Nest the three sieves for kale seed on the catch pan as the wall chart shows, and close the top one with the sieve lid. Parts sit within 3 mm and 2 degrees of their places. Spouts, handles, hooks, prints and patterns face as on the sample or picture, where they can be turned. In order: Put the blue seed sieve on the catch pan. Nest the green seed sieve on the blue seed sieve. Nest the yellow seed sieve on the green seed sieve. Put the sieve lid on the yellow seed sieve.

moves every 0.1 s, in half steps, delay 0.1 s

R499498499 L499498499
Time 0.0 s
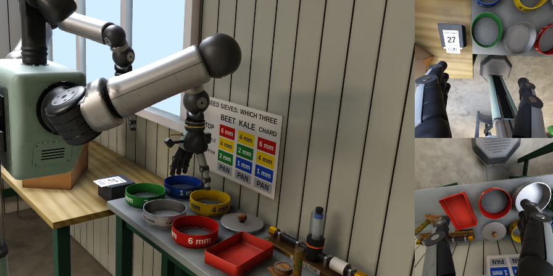C515 R497620585500600500441500580126t500425645i523574647m500574647r477574647e508523516 L431599660500600500559500420126t500576645i523426647m500426647r477426647e360511679

B504498494
B515492479
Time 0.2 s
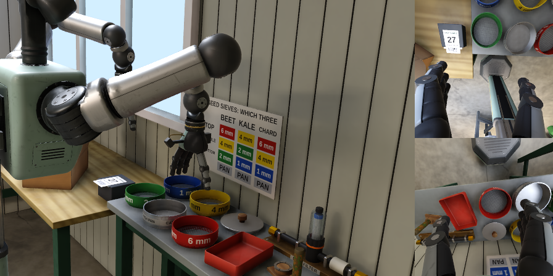C515 R497620585500600500441500580126t500425645i523574647m500574647r477574647e508523516 L431598660500600500559500420126t500576645i523426647m500426647r477426647e360511679

B527484461
B535479450
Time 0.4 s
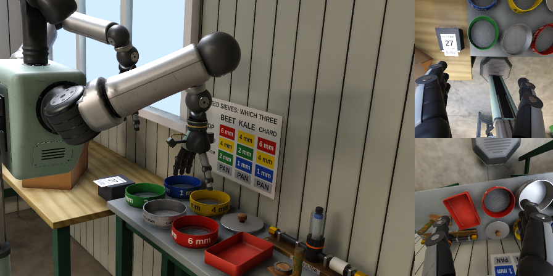C515 R499619583501600500443501582126t500425645i523574647m500574647r477574647e510523514 L435598660501600500557499418126t500576645i523426647m500426647r477426647e366511680

B536478448
B532481454
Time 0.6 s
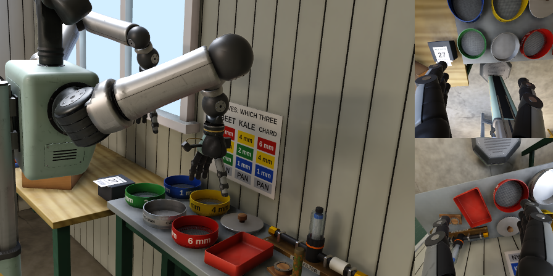C515 R514620572500600500451500587126t500425645i523574647m500574647r477574647e515523505 L458599655500600500549500413126t500576645i523426647m500426647r477426647e385511681

B520488470
hold
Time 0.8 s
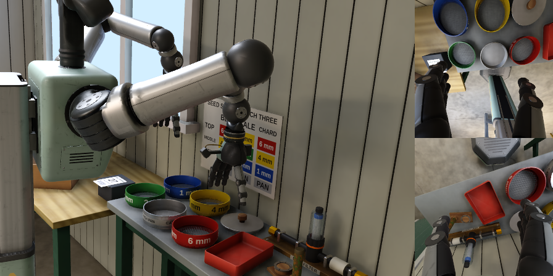C515 R525621563499600500457500590126t500425645i523574647m500574647r477574647e520523495 L475599650499600500543500410126t500576645i523426647m500426647r477426647e404511681

hold
hold
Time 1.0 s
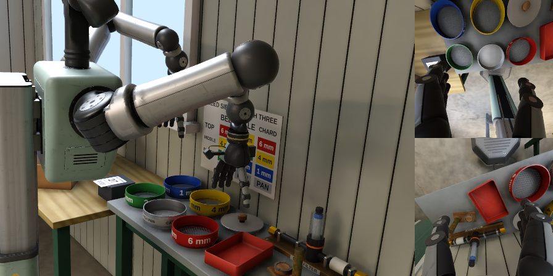C515 R525620562500600500458499591126t500425645i523574647m500574647r477574647e521523492 L475598648500600500542500409126t500576645i523426647m500426647r477426647e408511681

hold
hold
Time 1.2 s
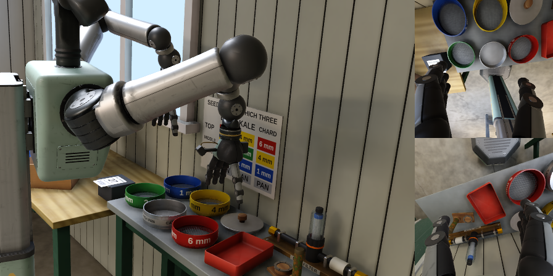C515 R521619563501600500457501590126t500425645i523574647m500574647r477574647e521523493 L471598650501600500543499410126t500576645i523426647m500426647r477426647e406511681

hold
hold
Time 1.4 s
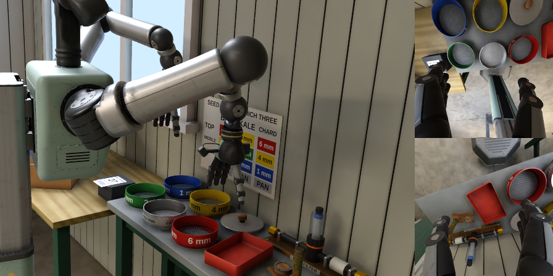C515 R523620563500600500458500591126t500425645i523574647m500574647r477574647e520523493 L474599650500600500543500409126t500576645i523426647m500426647r477426647e407511681

hold
hold
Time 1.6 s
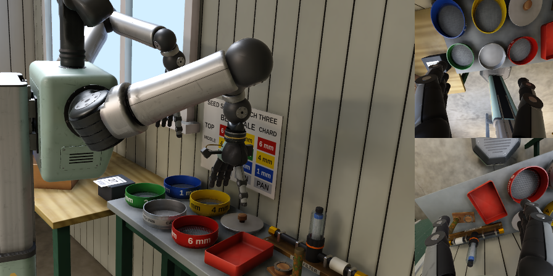C515 R524620563500600500458500591126t500425645i523574647m500574647r477574647e521523493 L475599649500600500543500409126t500576645i523426647m500426647r477426647e408511681

hold
Lt500501500i500499500m500499500r500499500
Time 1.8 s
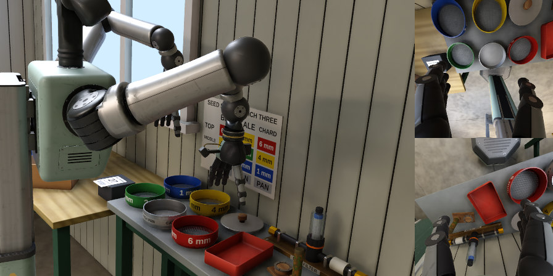C515 R523620563500600500458500591126t500425645i523574647m500574647r477574647e521523493 L473598649500600500543500410126t500576645i523426647m500426647r477426647e407511681

Lt500506497i500494497m500494497r500494497
Lt500515490i500484491m500484491r500484491
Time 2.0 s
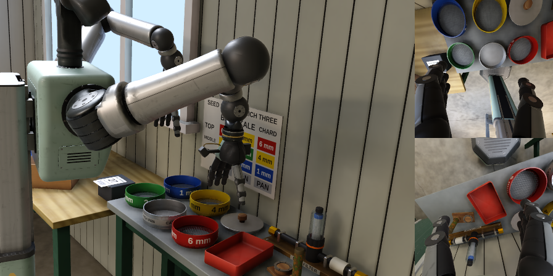C515 R523620563500600500458500591126t500425645i523574647m500574647r477574647e521523493 L473598649500600500543500410126t500576645i523425646m500425646r477425646e407511681

Lt500523483i500477485m500477485r500477485
Lt500523482i500479486m500479486r500479486
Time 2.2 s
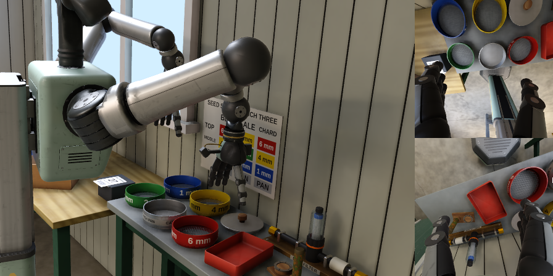C515 R524620563500600500458500591126t500425645i523574647m500574647r477574647e521523493 L474599649500600500543500410126t500583641i523417642m500417642r477417642e408511681

Li500485489m500485489r500485489
Lt500509492i500492494m500492494r500492494
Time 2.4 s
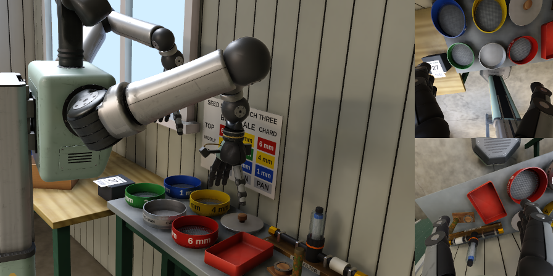C515 R523620563500600500458500591126t500425645i523574647m500574647r477574647e521523493 L474598649500600500543500410126t500597630i523403633m500403633r477403633e408511681

hold
hold
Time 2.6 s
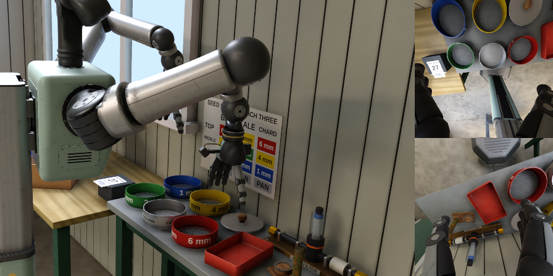C515 R523620563500600500458500591126t500425645i523574647m500574647r477574647e521523493 L474598649500600500543500410126t500602626i523399629m500399629r477399629e407511681

L500516506501502499500t500497503i500503502m500503502r500503502
L500536517501504496500t500497502i500501500m500501500r500501500
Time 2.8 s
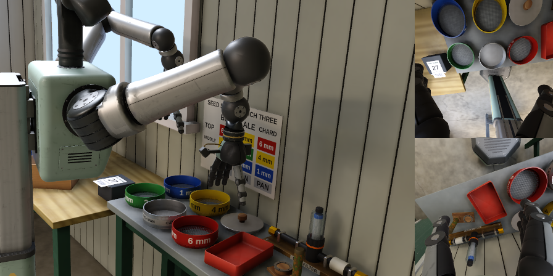C515 R523620563500600500458500591126t500425645i523574647m500574647r477574647e521523493 L474599650500600500542500409126t500602625i523398629m500398629r477398629e408511681

L502560530504504493500t500490507i500504503m500504503r500504503
L505578538505506491500t500498502i500502501m500502501r500502501
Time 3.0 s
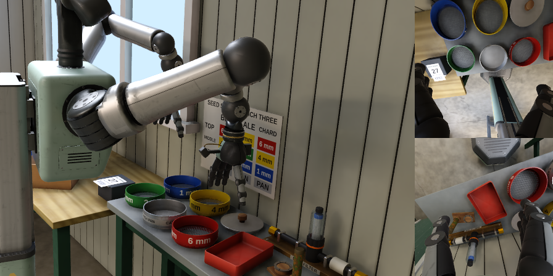C515 R523620563500600500458500591126t500425645i523574647m500574647r477574647e521523493 L474604652502600501541500409126t500600627i523400630m500400630r477400630e408513683

L505586541504508490500t500495503i500503502m500503502r500503502
L505588544504508490500t500489507i500507505m500507505r500507505e497566535
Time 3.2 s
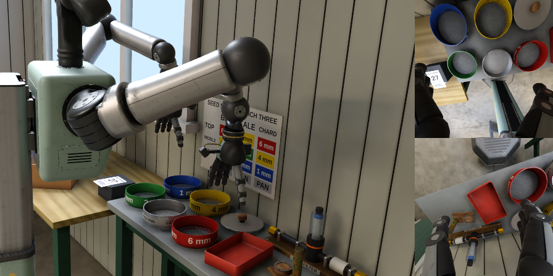C515 R523620563500600500458500591126t500425645i523574647m500574647r477574647e521523493 L475613657505600502538500408126t500597630i523402631m500402631r477402631e408518686

L505590544505508489500t500501499i500501500m500501500r500501500e494580538
L505588541504508487500i500499499m500499499r500499499e490584534
